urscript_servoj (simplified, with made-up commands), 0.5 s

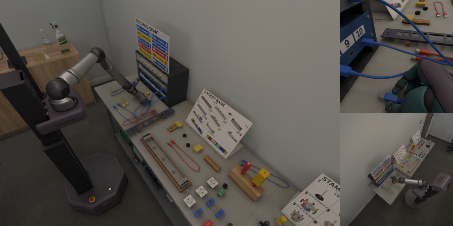R joints -33 83 -14 73 111 -39 16, 653 91 794, 61 1 -79, 1 -100 0, 6, tips 16 32 125, 15 62 126, 6 44 74, -10 40 66, -21 39 60. Torso joints 803. Base. Camera 108 -998 1842, 41 58 -70, 83 -56 2
servoj([-0.5797, 1.4469, -0.2404, 1.2763, 1.9346, -0.6859, 0.2767])
rq_move(238)
set_thumb([0.016, 0.032, 0.125])
set_index([0.015, 0.062, 0.126])
set_middle([0.006, 0.044, 0.074])
set_ring([-0.010, 0.040, 0.066])
set_little([-0.021, 0.039, 0.060])
set_torso([0.803])
set_base([0.000, 0.000, 0.0000])

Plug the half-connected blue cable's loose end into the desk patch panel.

servoj([-0.5793, 1.4493, -0.2399, 1.2747, 1.9351, -0.6855, 0.2767])
rq_move(255)
set_thumb([0.016, 0.043, 0.122])
set_index([0.017, 0.050, 0.122])
set_middle([0.006, 0.044, 0.072])
set_ring([-0.010, 0.040, 0.064])
set_little([-0.021, 0.039, 0.058])
